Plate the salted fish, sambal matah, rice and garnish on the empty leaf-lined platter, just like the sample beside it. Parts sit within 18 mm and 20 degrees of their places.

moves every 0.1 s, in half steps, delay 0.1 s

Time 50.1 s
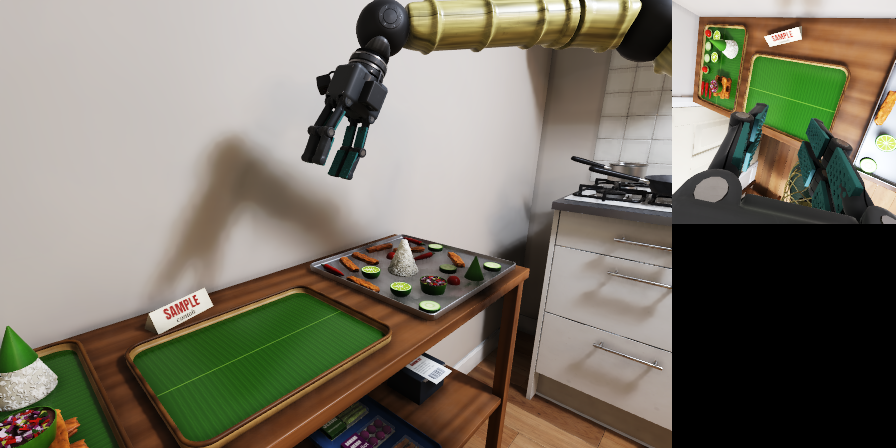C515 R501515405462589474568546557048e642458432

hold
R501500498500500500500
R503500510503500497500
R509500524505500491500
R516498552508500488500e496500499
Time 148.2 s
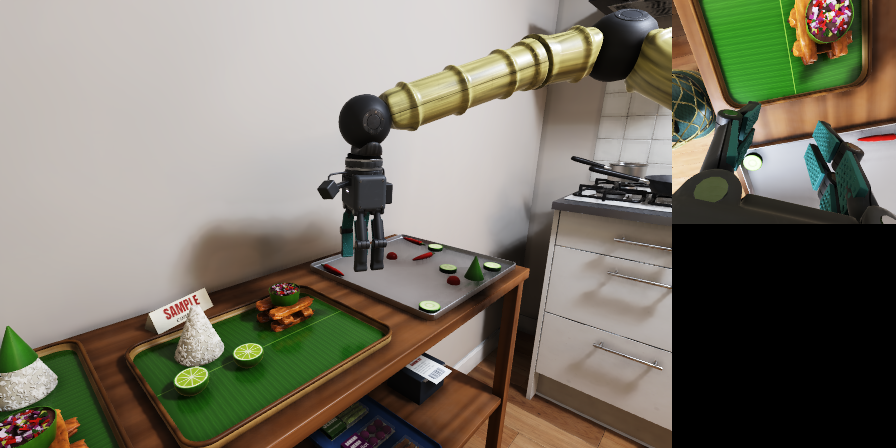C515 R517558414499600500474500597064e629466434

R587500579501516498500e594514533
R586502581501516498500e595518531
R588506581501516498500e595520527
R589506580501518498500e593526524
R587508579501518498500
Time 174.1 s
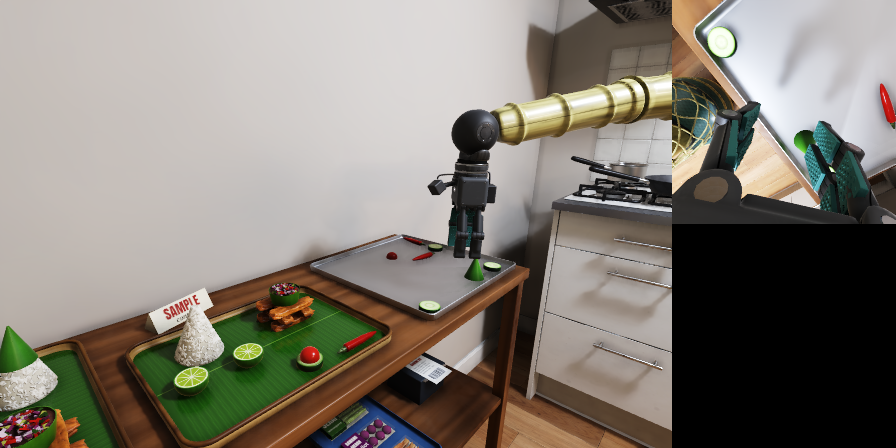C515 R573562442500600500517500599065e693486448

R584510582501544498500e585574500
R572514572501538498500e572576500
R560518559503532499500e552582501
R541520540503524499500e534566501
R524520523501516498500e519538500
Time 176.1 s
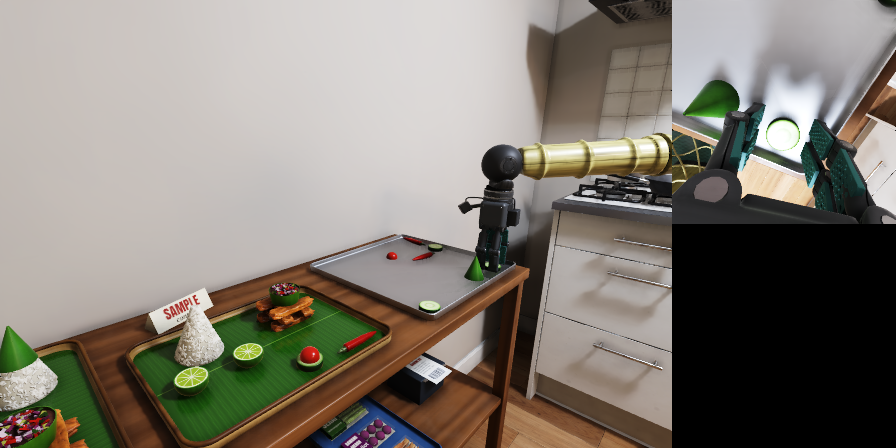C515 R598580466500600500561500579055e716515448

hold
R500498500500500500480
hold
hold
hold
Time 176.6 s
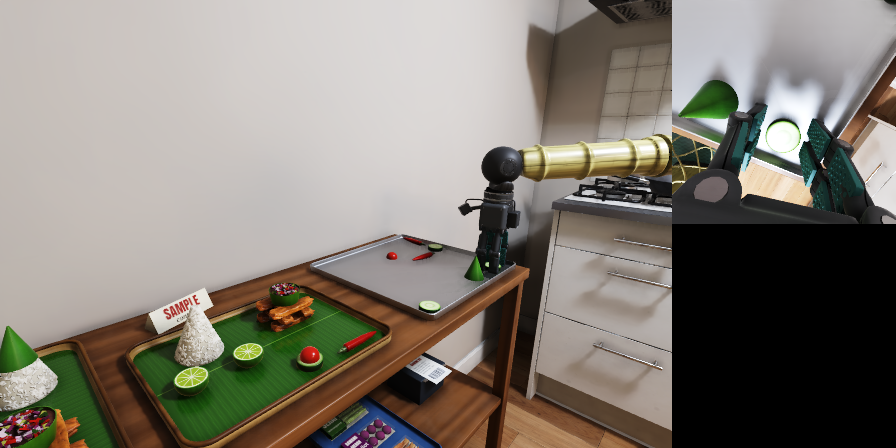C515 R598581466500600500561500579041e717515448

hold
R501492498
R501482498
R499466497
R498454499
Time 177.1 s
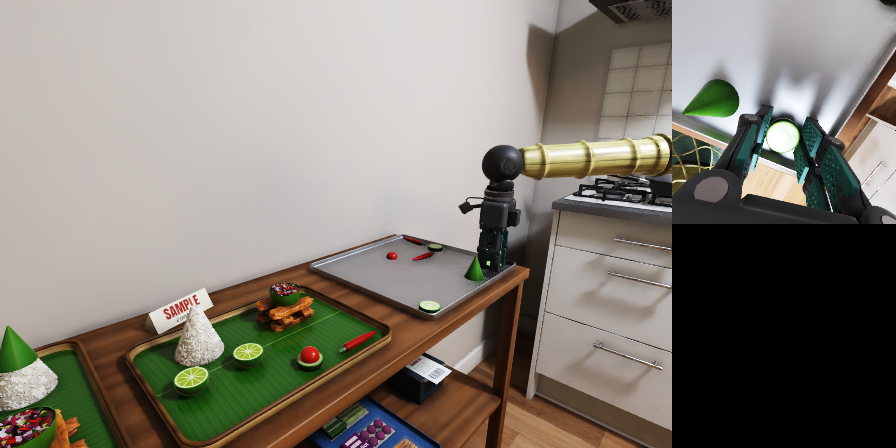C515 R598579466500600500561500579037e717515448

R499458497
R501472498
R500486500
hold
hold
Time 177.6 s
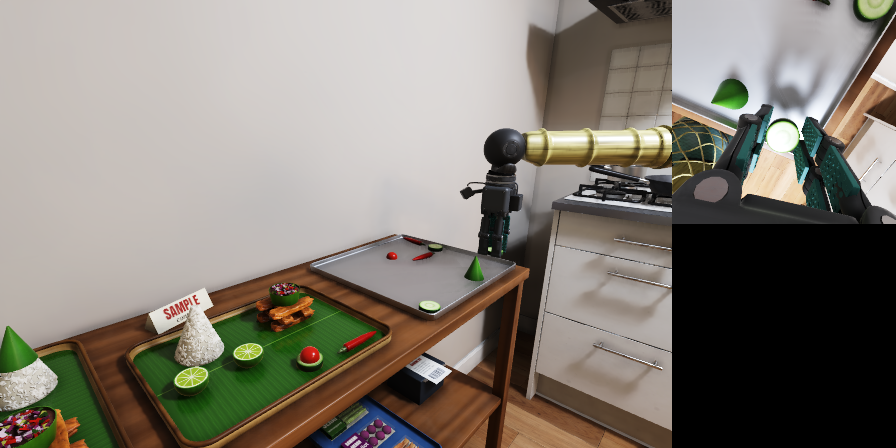C515 R598571466500600500561500579037e717513448

hold
R494486494
R484474484
R462464463
R441464444e446432504
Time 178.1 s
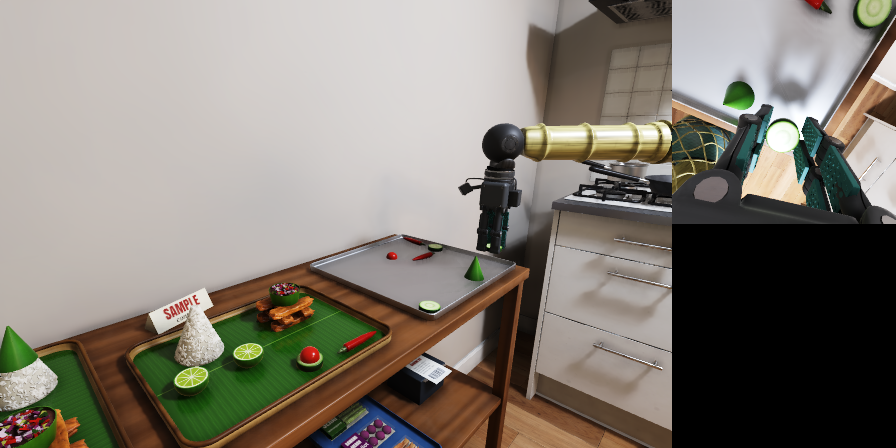C515 R596568464500600500561500579037e716510448

R421468428e429418503
R414476419e417418501
R409480415e410422498
R411486416e406430495
R411492420e403438492
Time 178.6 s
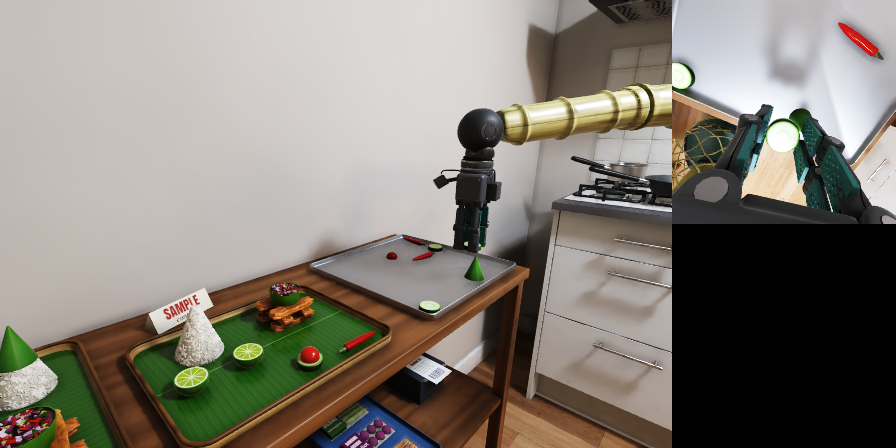C515 R574561444501600500561499579037e695489448

R412496423499500502500e401442487
R411496420e396448483
R408494417e395454480
R408494417e393458478
R410496418e395464474
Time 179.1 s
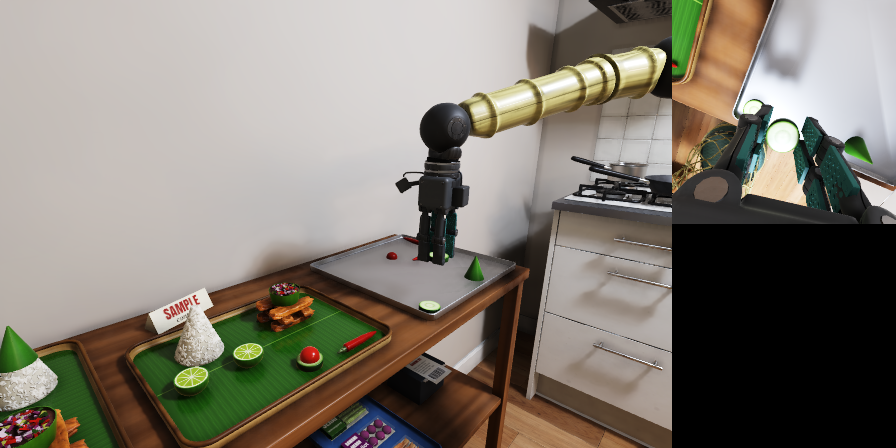C515 R550560423501600501561499580037e667473444

R411500420e394470470
R409500420e395476466
R408498417e395480461
R410500418e396484458
R409502420e397488456
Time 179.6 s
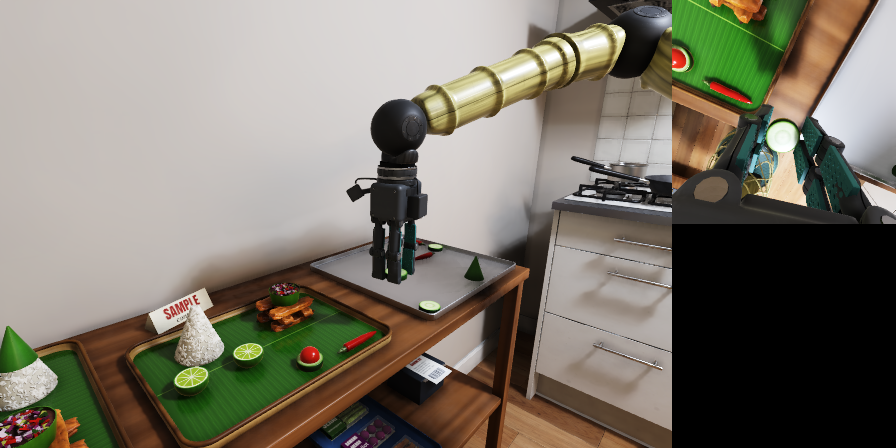C515 R526560401501600500561499580037e638465435

R409504420499498502500e398494454
R409508420e399498450
R409508420e402502447
R409510420e403508443
R409514420e406514442
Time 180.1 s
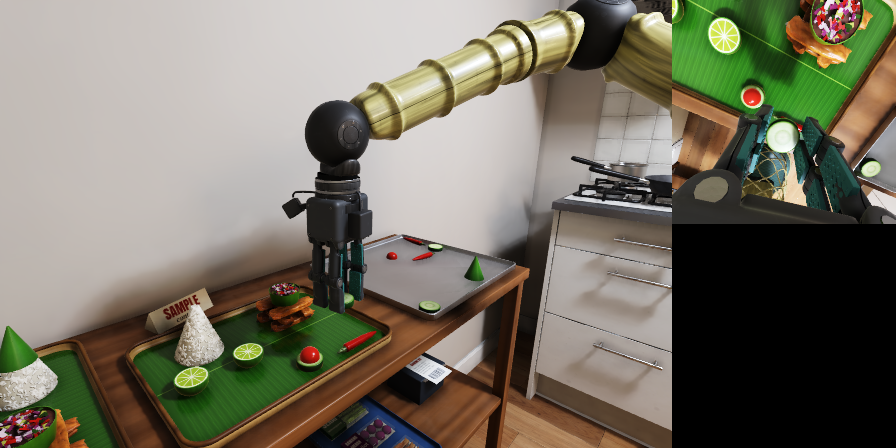C515 R502562380501600500560499580037e610463422

R412520423e408520441
R416524426e414524443
R424530433e422526445
R435536443e432530451
R451542459e447532465
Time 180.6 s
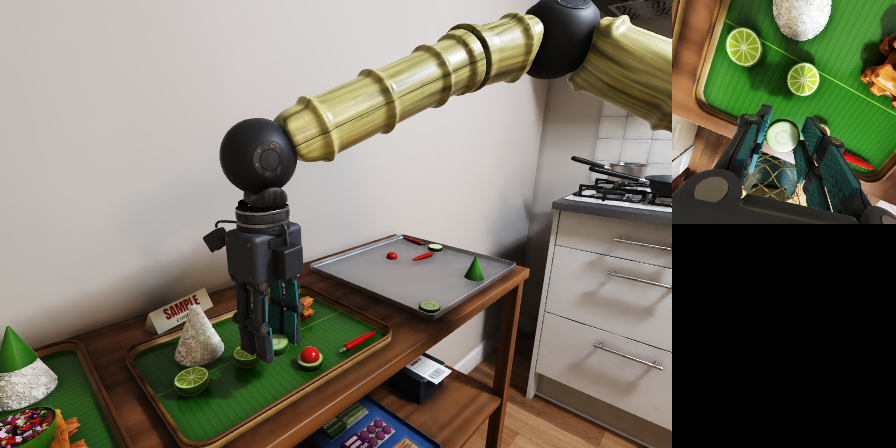C515 R480568360501600500560499580037e586468406

R465546473e462528476
R481544487e474524489
R493538495e486520497
R498528499e493514502
R500516500e497508503
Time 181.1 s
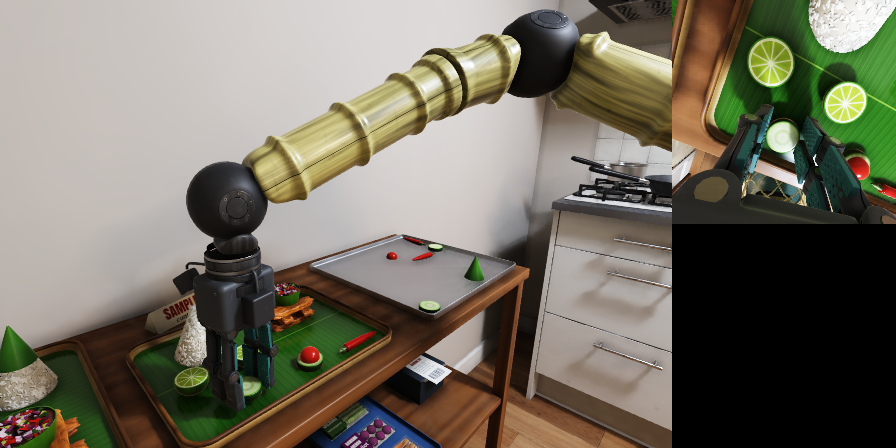C515 R474580355501600500560500580037e576475400

R500506500
hold
hold
hold
R500500500500500500513
hold
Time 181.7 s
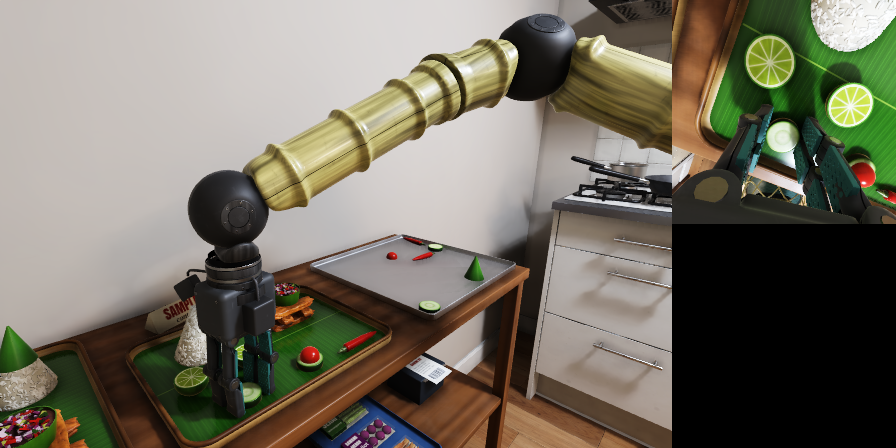C515 R474581355500600500560500580037e576477400

hold
hold
R500490500
R502476501
R512458515
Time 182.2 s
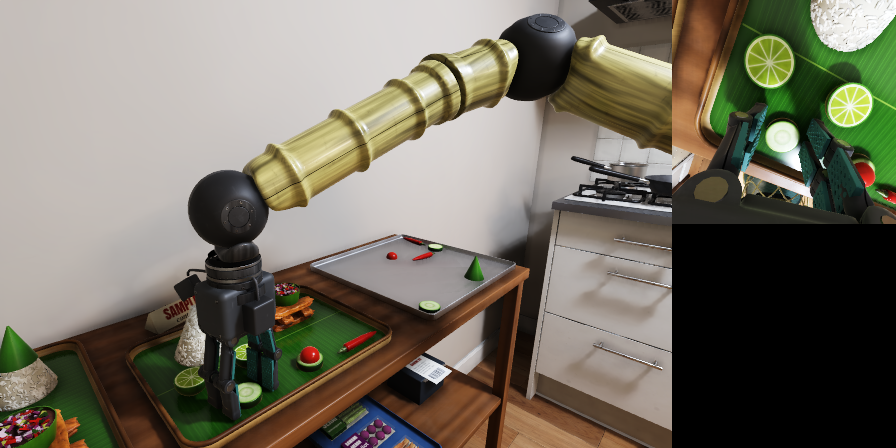C515 R474581355500600500560500580050e576476400

R530444542502504501500e545468528
R548446570500510500489e564468548
R561460591500518500500e577470559
R567474600500528500500e581472558
R569480600500536500500e583476554
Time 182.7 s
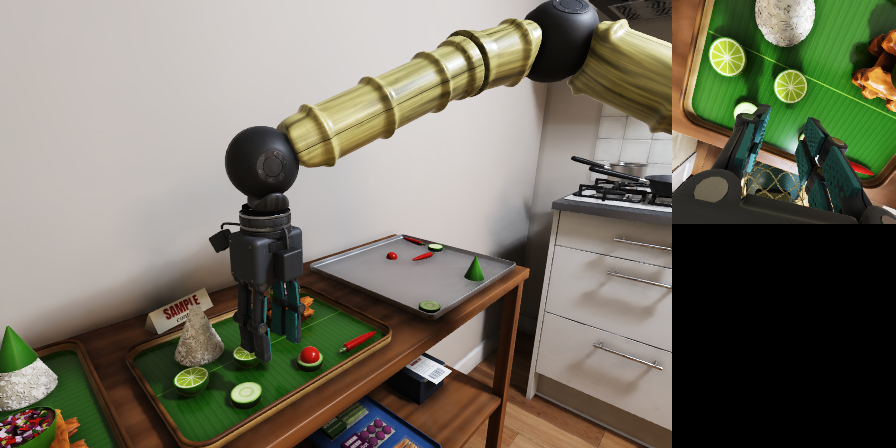C515 R483569368500600500566500576039e589469409

R570486603500542500500e580478549
R570490603501546498500e580480545
R568492602501548498500e579482540
R568494602500550500500e580486538
R570496603500550500500e579488536
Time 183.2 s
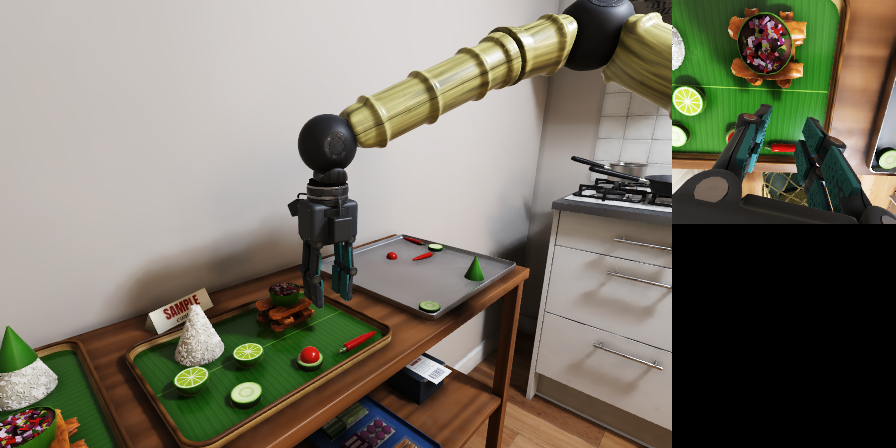C515 R502565396500600500589500545039e611463422

R569496605501548498500e577492533
R570498603501548498500e575494528
R570500603500548500500e574498526
R570498603500548500500e572500525
R568498602500548500500e569500522
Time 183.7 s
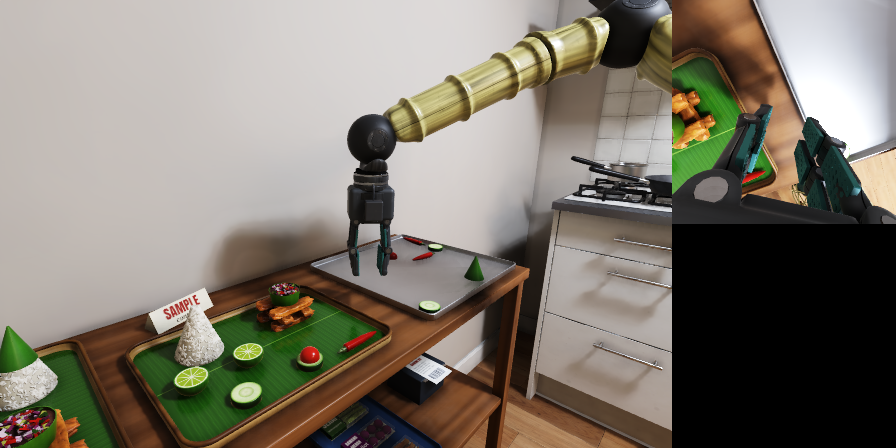C515 R521565424500600500600500501039e633461431

R568500602501548498500e565502520
R568500602501548498500e564506518
R568500602501550498500e562508515
R568500602500550500500e559508514
R568502602502548501500e555508513
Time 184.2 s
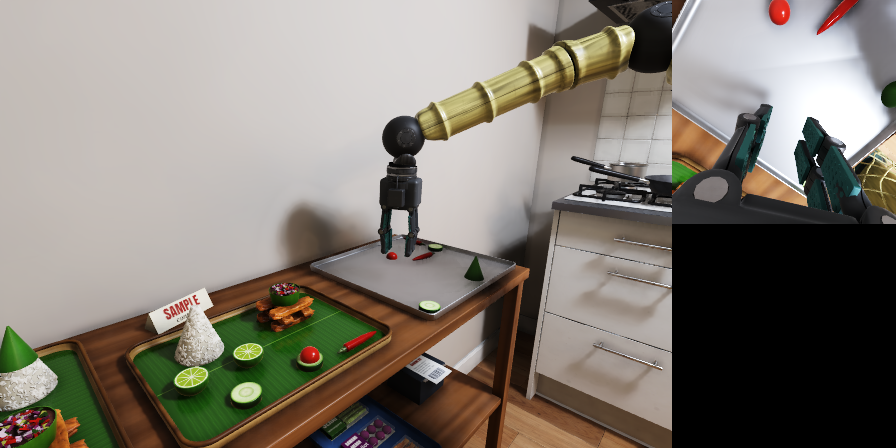C515 R540565452500600499590500457039e651463437

R569502600503546499500e550510513
R563504594501540498500e541512510
R553506580501534498500e533512509
R540508561503526499500
R525506538503516499500
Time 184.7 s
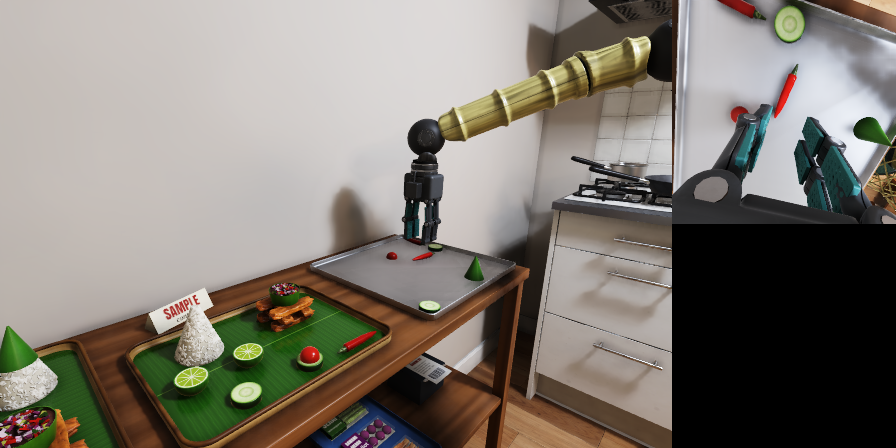C515 R557566478500600499566500425039e665466441

R512504519502508501500
hold
hold
R499498497501500498500
hold
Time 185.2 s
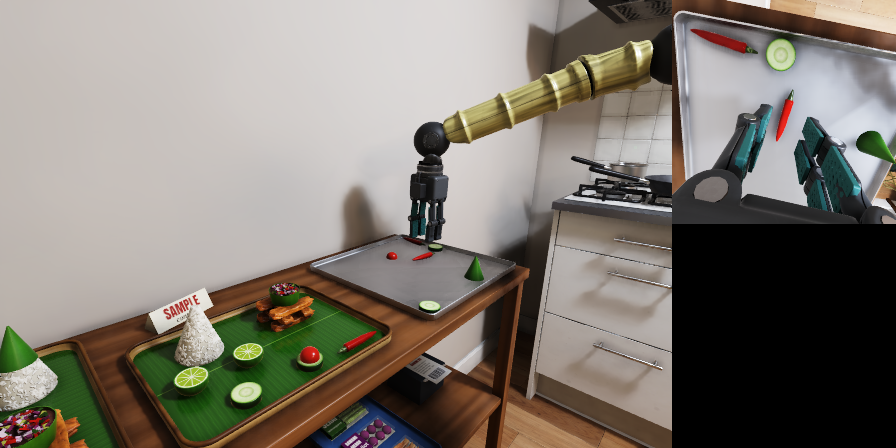C515 R561568483500600500560500420039e667467441

hold
hold
R499512497500500500490
R497526497
R499540497e495518509
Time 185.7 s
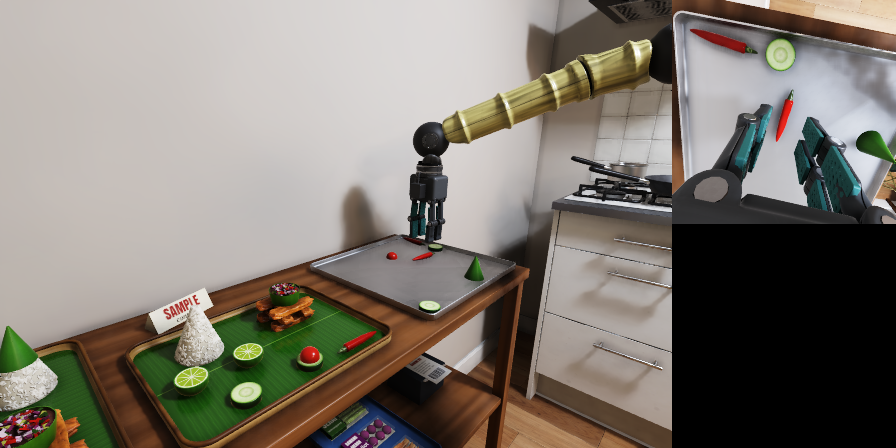C515 R561568483500600500560500420037e666467441

R501546498
R500542500
R498532499
R499520497
R501512498
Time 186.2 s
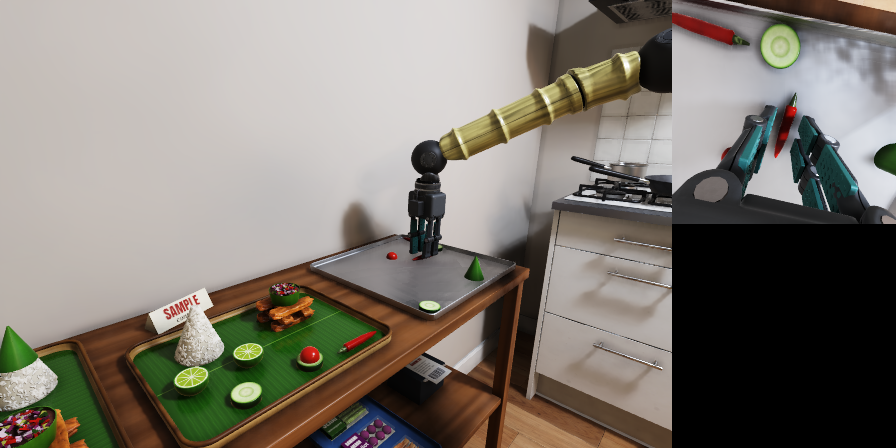C515 R561579483501600500560500420029e663471443

hold
hold
R498498499500500500481
hold
hold
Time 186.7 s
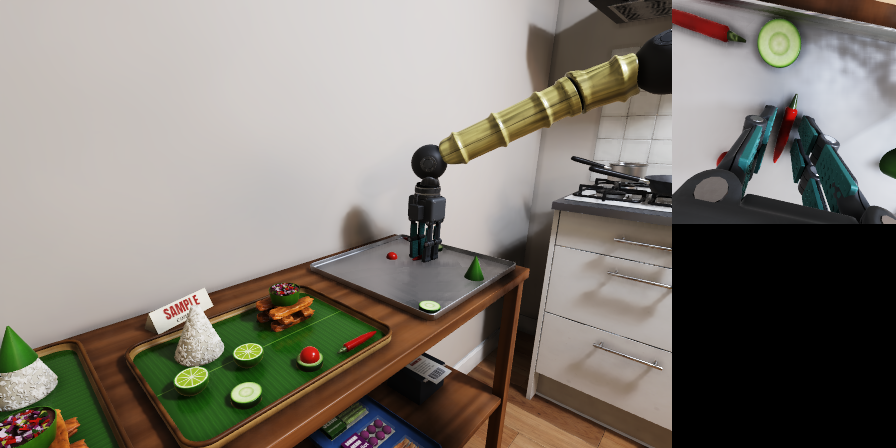C515 R561581483500600500560500420028e662471443

R501498498
hold
R501490498
R501480498
R499466497e513494498
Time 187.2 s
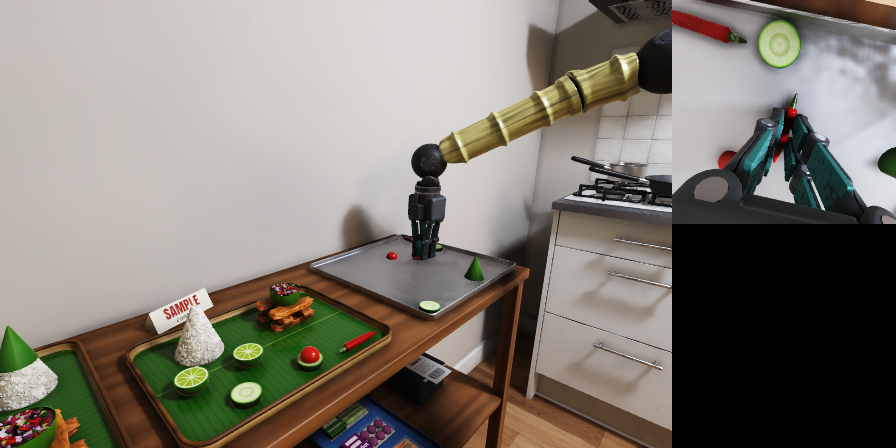C515 R561580483500600500560500420013e663471443

R499456497
R500460500
R501472498
R501486498
hold
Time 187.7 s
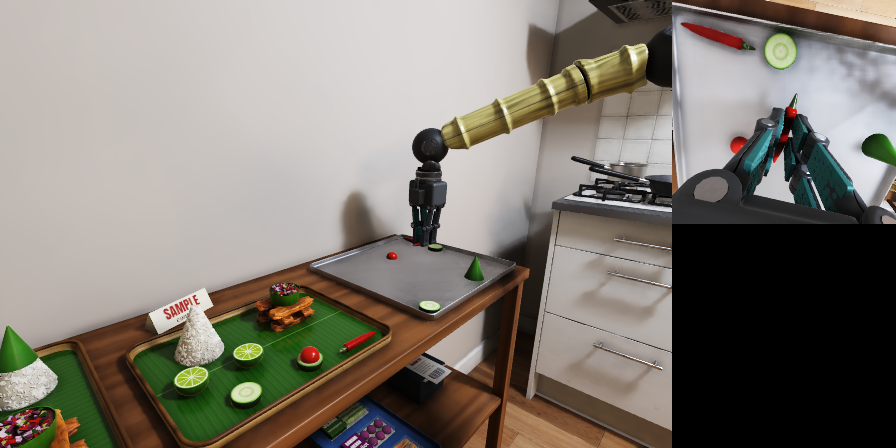C515 R561571483500600500560500420013e665468442

hold
hold
R495486490500492500500
R488474479500484500500
R477470458500468500500e498494495
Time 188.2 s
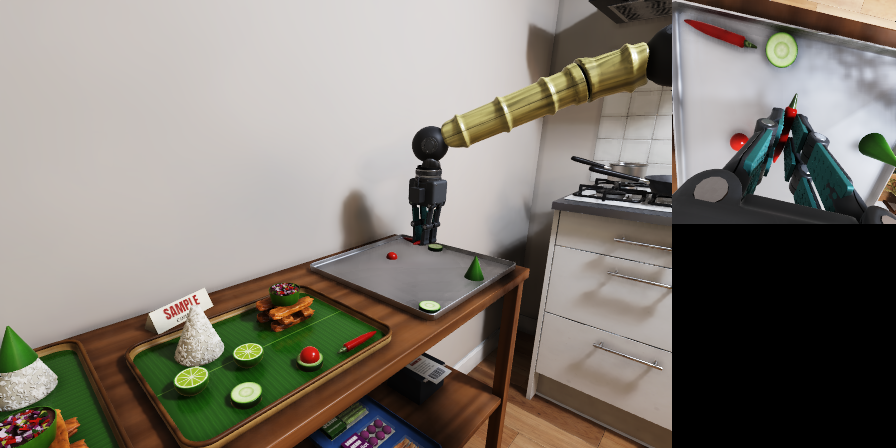C515 R560569482500600500563500422013e665468442

R464474439500454500500e493496495
R457480428500436500500e486496497
R456484425500424500500e483500500
R458490426500416500500e480506502
R459494424500414500500e478508503
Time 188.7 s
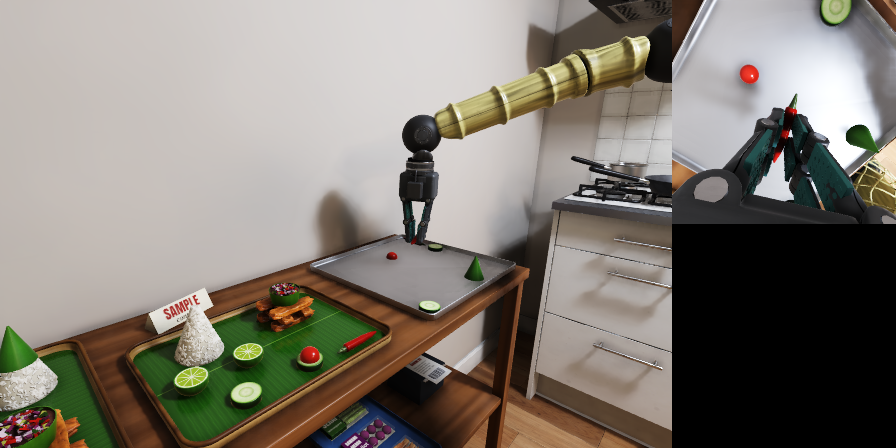C515 R550564465500600500594500466013e662466441

R457494424500414500500e474508502
R457496424500414500500e470508502
R456496425500412500500e466508501
R458498426498412499500e464508500
R458498426498414499500e462510499
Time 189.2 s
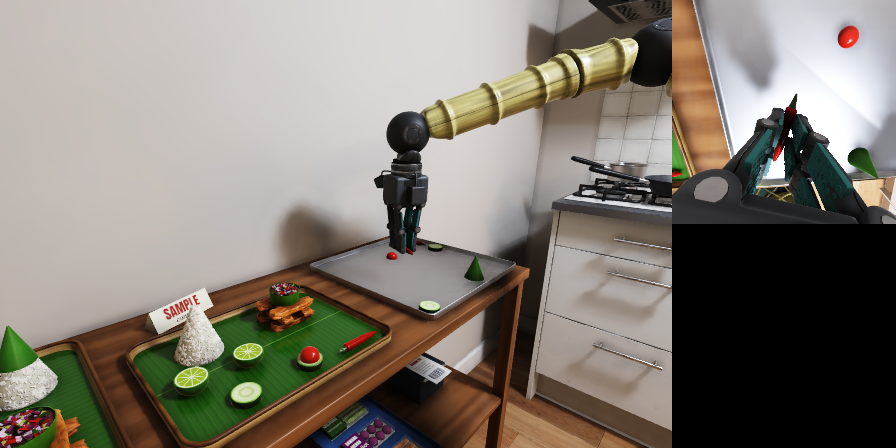C515 R539563445500600501589500545013e655468441

R457500424500414500500e460510499
R457500424500414500500e456510498
R458502426500414500500e455510497
R458502426498414499500e453512494
R456504425498412499500e449512493
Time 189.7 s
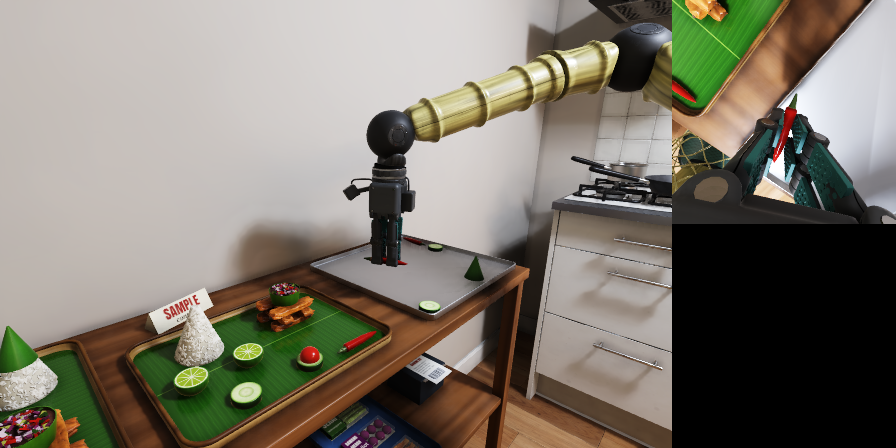C515 R527563425500600501529499596013e643470440

R456508425500412500500e449514493
R458508426500414500500e448514492
R460512427500420500500e446516490
R458516426500428500500e443516487
R458522426500444500500e442514484
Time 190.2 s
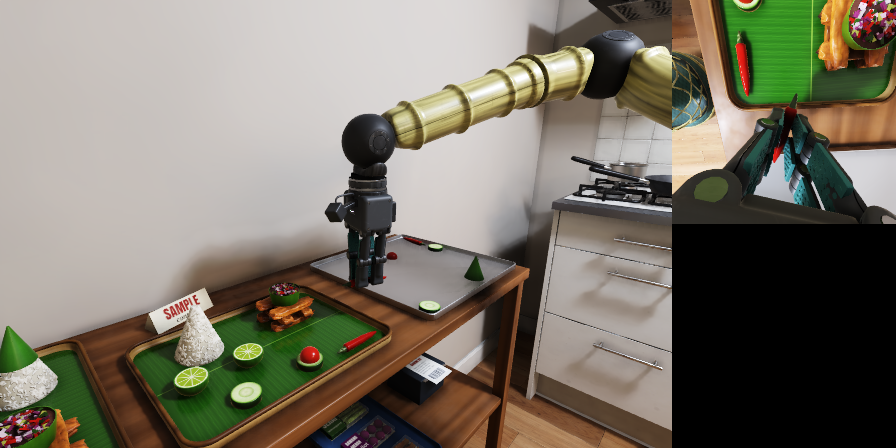C515 R516566405500600501454500589013e628474438

R460528431499460502500e443514482
R468538445497476501500
R476546460498488499500
R486546478
R495542490
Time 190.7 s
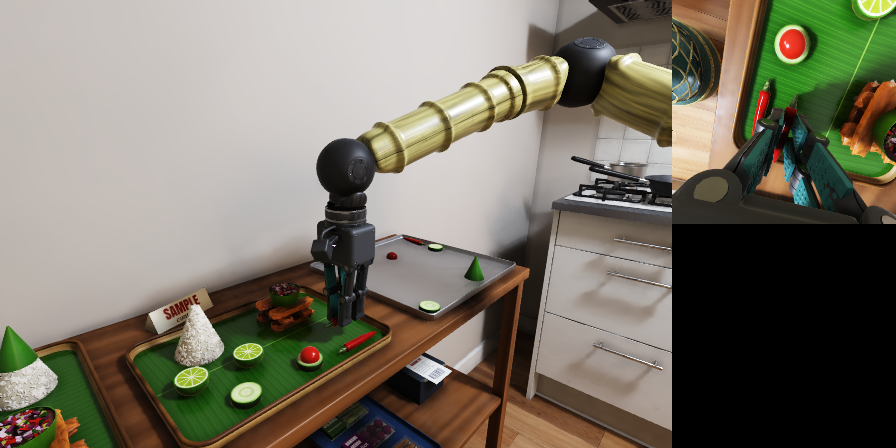C515 R507575391501600500431500572013e614477433

R501528498e496516505
R500516500
R500508500
hold
hold
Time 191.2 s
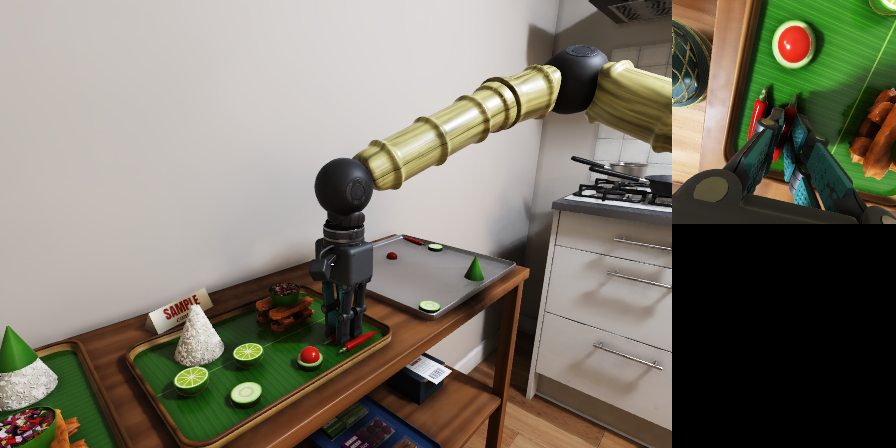C515 R507581390500600500431500573013e611480433

R500500500500500500506
hold
hold
R500500500
R500492500
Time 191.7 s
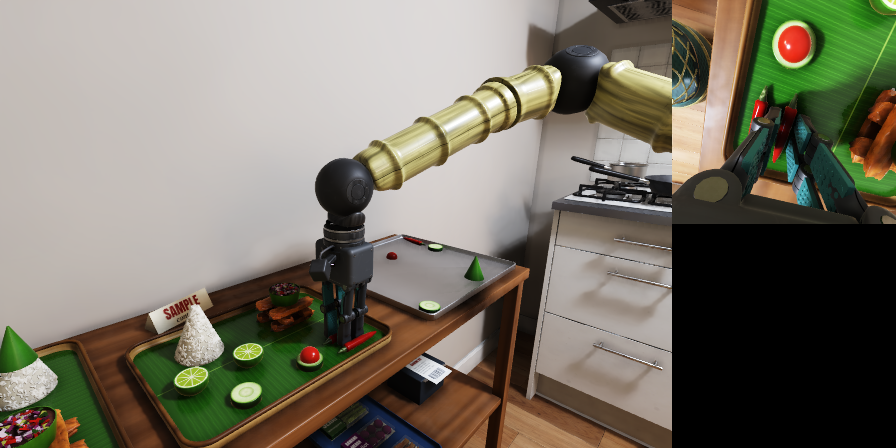C515 R507581390500600500431500573019e611481433

R500478500
R507458515502502501500
R518444540502504501500e543484515
R531444570500510500520e563490526
R541458595498518499500e574496532
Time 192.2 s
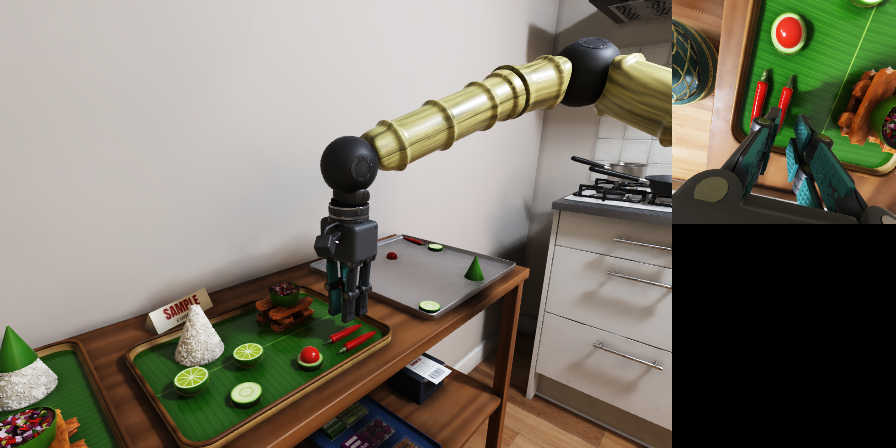C515 R509572396500600501433499574019e616477434

R546472605498528499500e576500531
R547482608500538500500e573502528
R547486609502544501500e570504524
R546490611500548500500e566506523
R548492612500548500500e561508519
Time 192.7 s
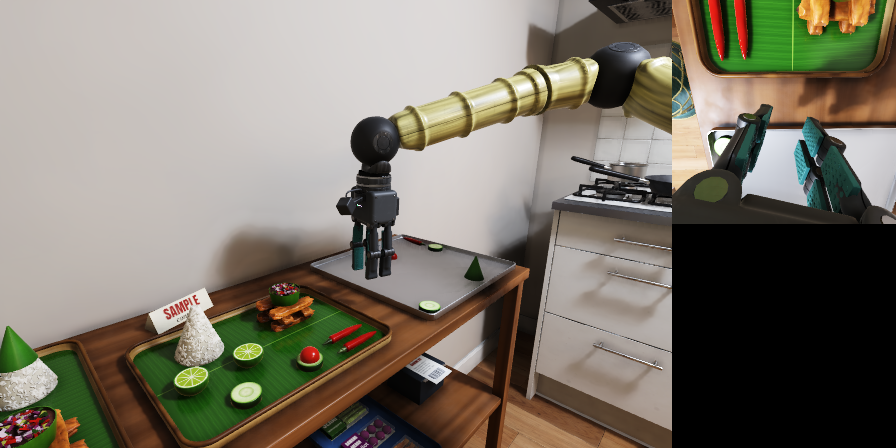C515 R522566425499600500460500592039e636478442

R549496610501548498500e555508517
R547496609503548499500e552512516
R547496609503548499500e548512515
R549500610500548500500e545512511
R547500609500548500500e541512510
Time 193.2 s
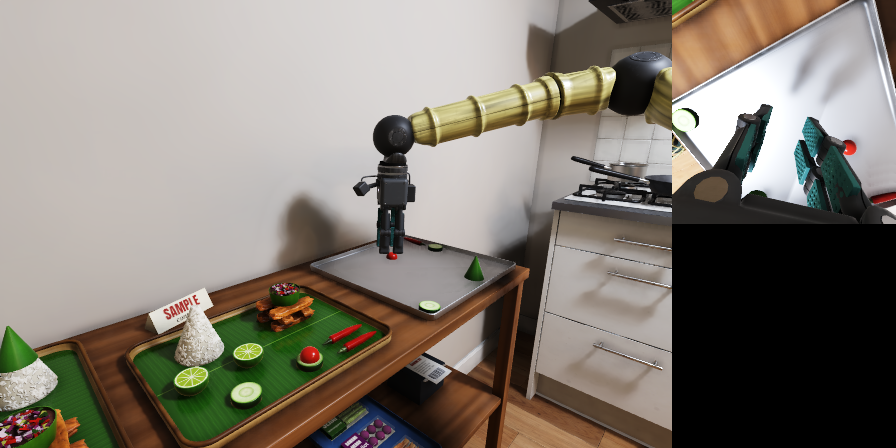C515 R535565455500600500504500600039e651481447

R547500609503548499500e535514510
R547498609503548499500e529512508
R546500611502548501500e525512507
R547500609502548501500e519514507
R547502609500548500500e513514506
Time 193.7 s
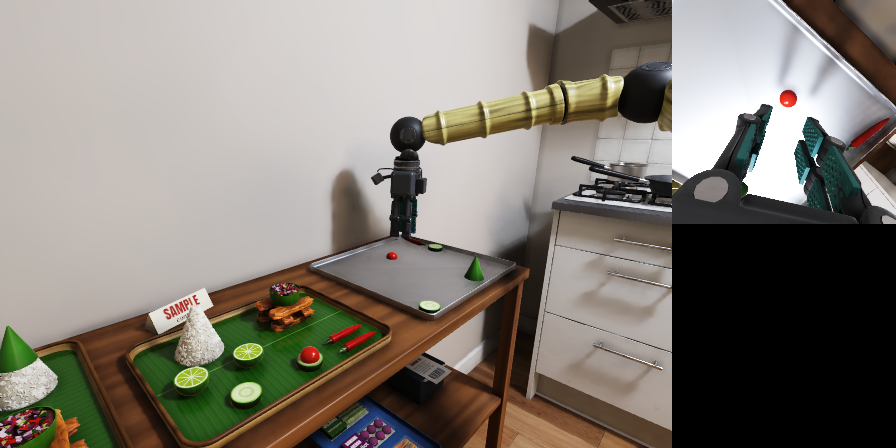C515 R548565485500600500547501588039e661484449

R545504609500548500500e504514506
R542504599503544499500e501514504
R536506585503536499500e496514505
R527506562503528499500e494512504
R516506539502518501500e497508503
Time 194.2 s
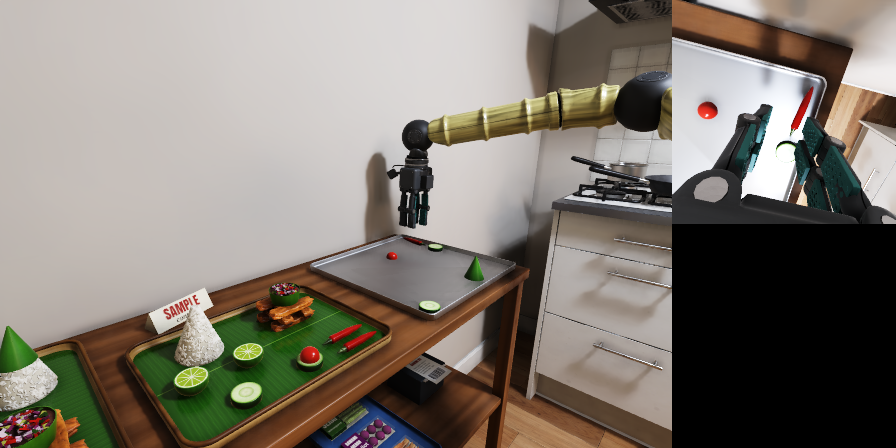C515 R559567512500600499578500563039e662489451

R506506519502510501500
hold
hold
hold
hold
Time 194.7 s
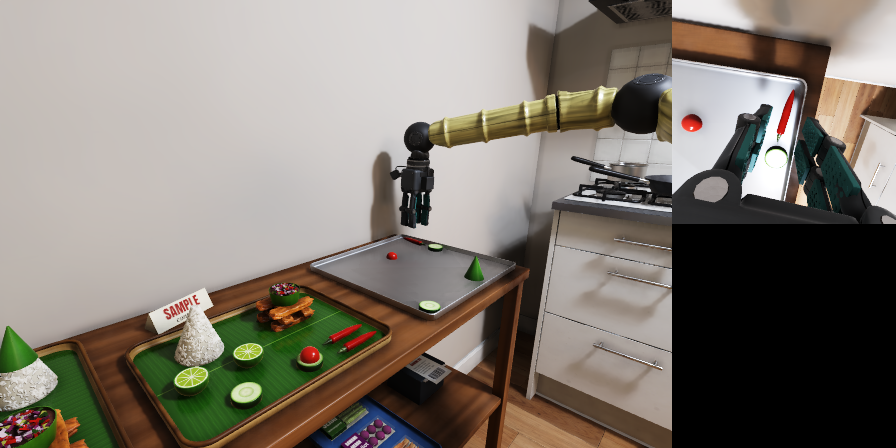C515 R561568516500600500582500558039e662490451

R501498498
hold
hold
R499496497
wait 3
R494506494500500500475
R487514489
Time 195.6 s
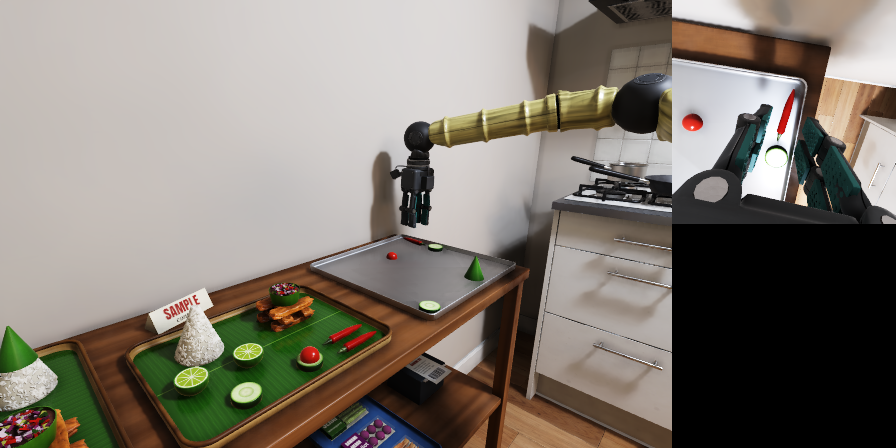C515 R561568515500600500582500558039e662490451

R487526489
R494536494
R499534497
R500526500
R498516499
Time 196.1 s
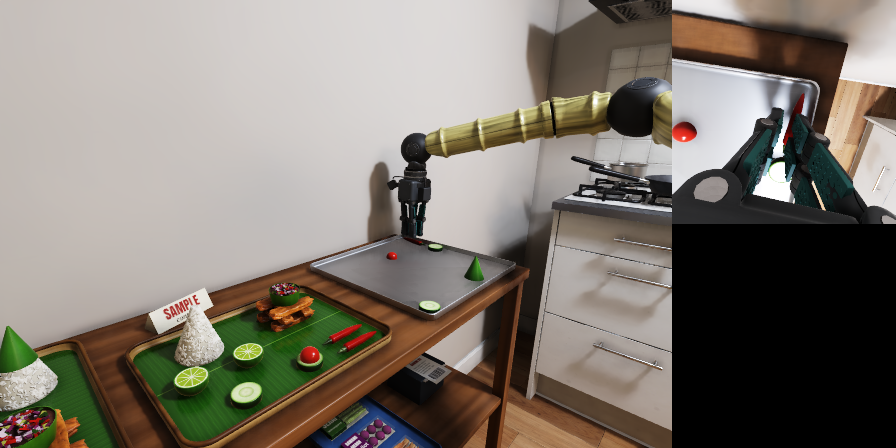C515 R559576514500600500582500558014e660491452

R499508497
R501502498
hold
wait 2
R499500497
hold
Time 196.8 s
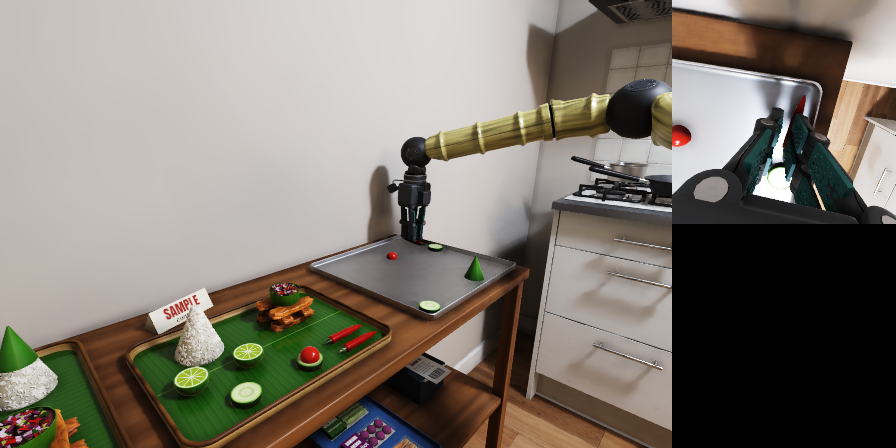C515 R559578514500600500582500558014e659492452

R500502500
R500504500
R499504497
R499502497
R501498498
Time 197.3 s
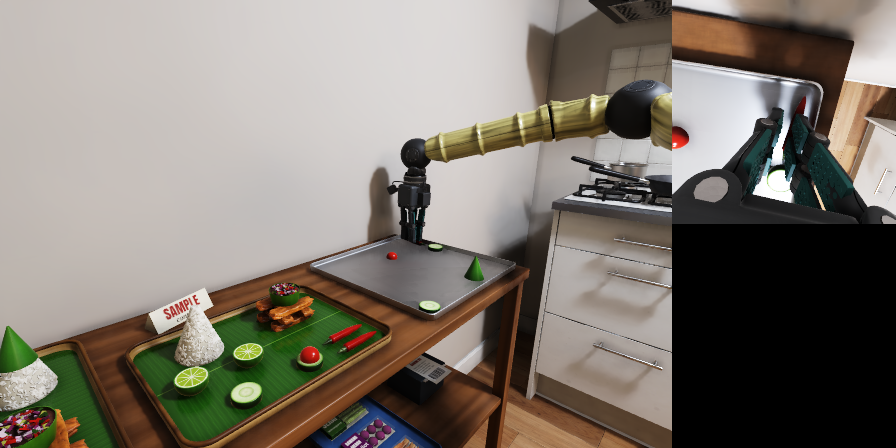C515 R559579514500600500582500558014e659493452

hold
hold
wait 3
R498500499
R496502499
R495502496
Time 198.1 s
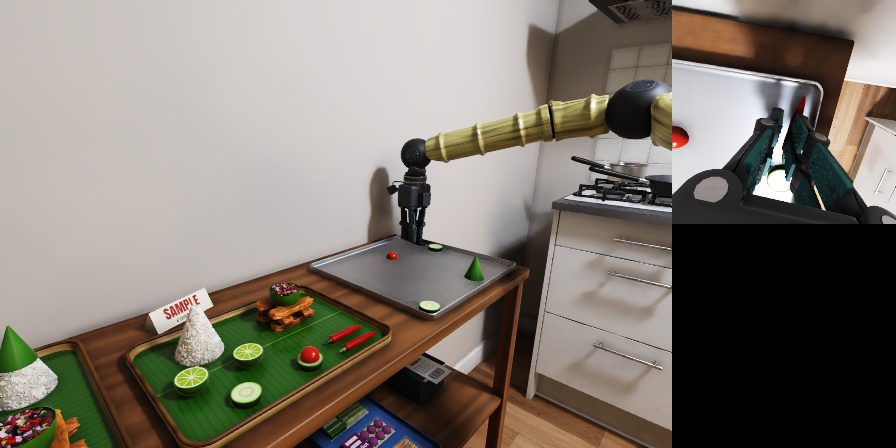C515 R559579514500600500582500558014e659493452

R496502494
R492500493
R487500489
R488500492
R492502493
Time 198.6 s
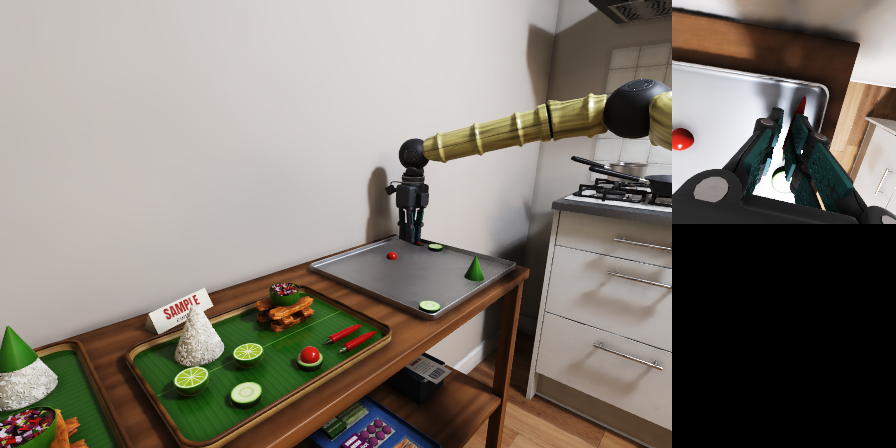C515 R557579513500600500582500558014e657492452

R497502497500500500500
R499500497
R500490500
R500480500500500500525
R504464501
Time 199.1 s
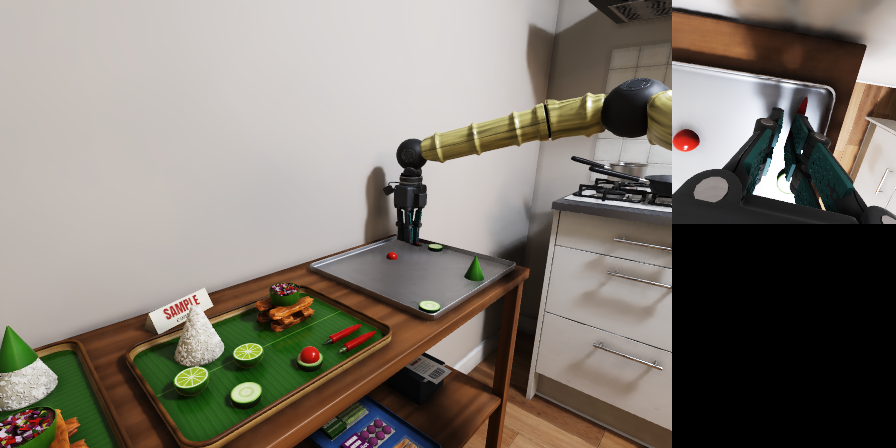C515 R556578512500600500581500558014e657492452

R508458503
R513470506
R513490506
R509500505
hold
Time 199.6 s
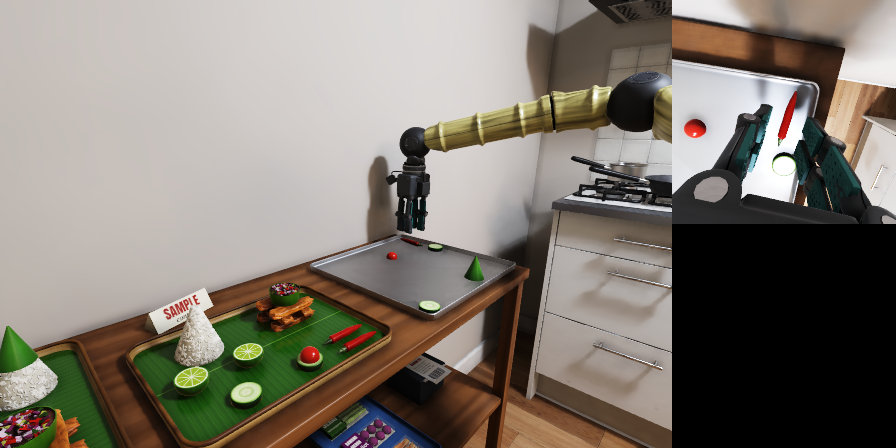C515 R558571514500600500581500558039e659489451

hold
hold
R499508497500500500487
R499520497
R499528497e502516505
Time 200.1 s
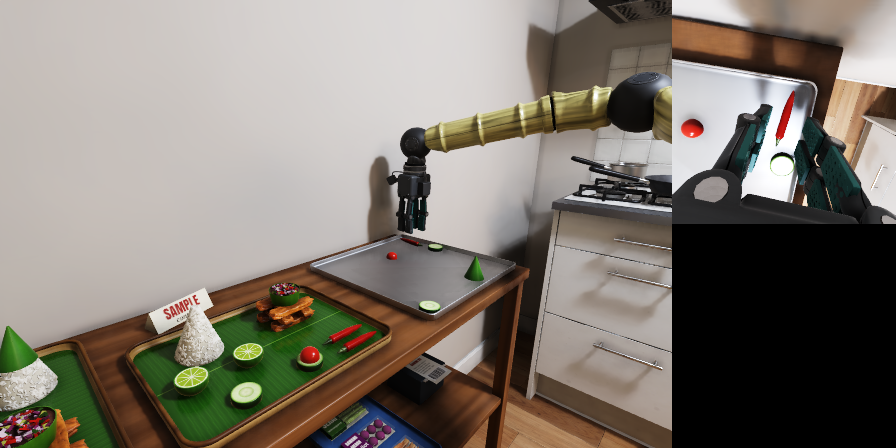C515 R558572514500600500581500558037e659489451

R499530497
R501528498
R499522497
R499514497
R498508499
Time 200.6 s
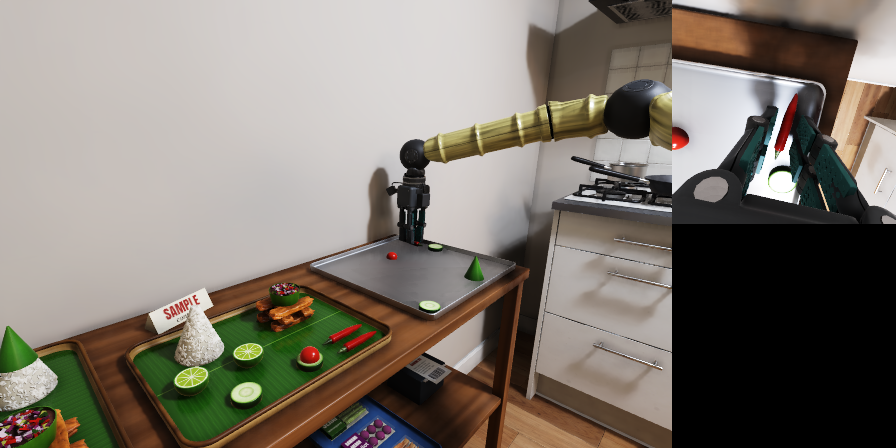C515 R559580514500600500582500558026e658493452

hold
hold
R501496498500500500485
hold
hold
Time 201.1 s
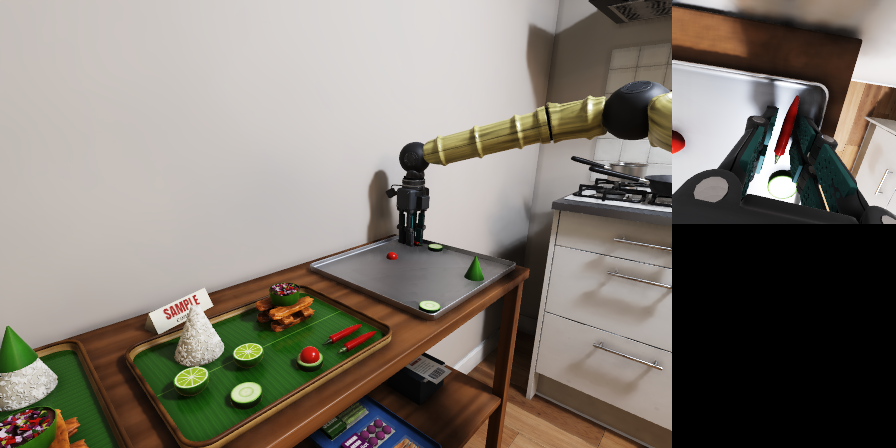C515 R558581514500600500581500558023e658493452

hold
hold
R499492497
R499480497
R501464498
R501454498
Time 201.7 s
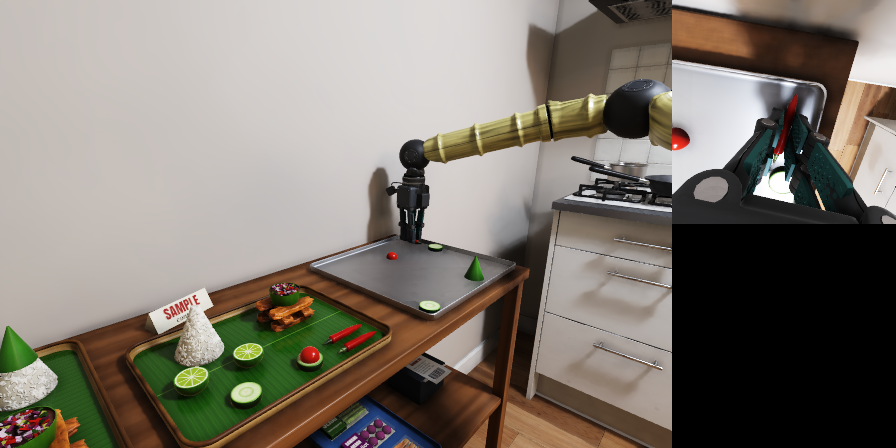C515 R558578514500600500581500558013e658492452

R501460498
R499472497e507496498
R501486498
hold
hold
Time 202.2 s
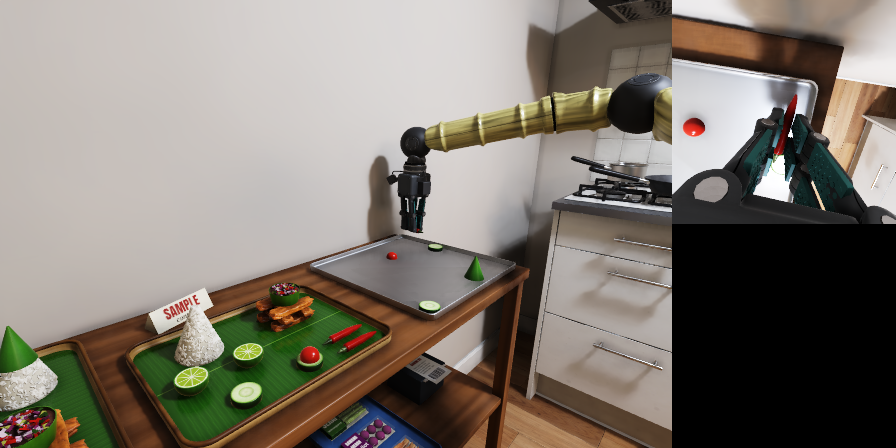C515 R559571514500600500582500558013e659490451

hold
hold
R495488490502504501500
R489478477502510501500
R475470449500516500500
